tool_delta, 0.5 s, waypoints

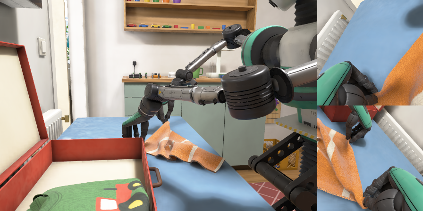R 30 244 1045, 1 100 0, -89 1 -46, 0, tips 16 45 123, 22 55 127, 5 40 122, -13 47 121, -28 49 109. L -70 287 848, 2 100 -2, 77 -3 -64, 0, tips 14 -39 125, 22 -53 126, 3 -52 127, -13 -47 122, -28 -49 109. Base. Camera 304, 0 17 99, 100 -1 0

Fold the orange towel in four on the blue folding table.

R500505493t505536478i496474488m500496497r500500500l500500500 L500503490500500498500t507459477i497526487m502514492r500499499l500500500 B500500500
